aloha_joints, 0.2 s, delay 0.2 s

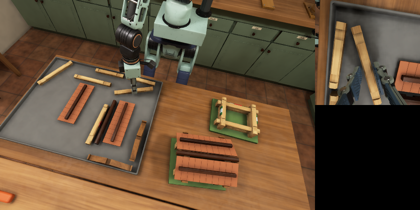R joints 14 31 -4 122 4 28 -134, 419 -117 47, 0 0 -100, 91 41 0, 28. Torso joints 414. Base. Camera 840 53 671, -49 -5 -87, -23 97 8
[0.239, 0.538, -0.063, 2.122, 0.072, 0.482, -2.347, 0.21, 0.414, 0.000, 0.000, 0.000]

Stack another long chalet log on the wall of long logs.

[0.246, 0.576, -0.055, 2.122, 0.073, 0.443, -2.348, 0.20, 0.414, 0.000, 0.000, 0.000]
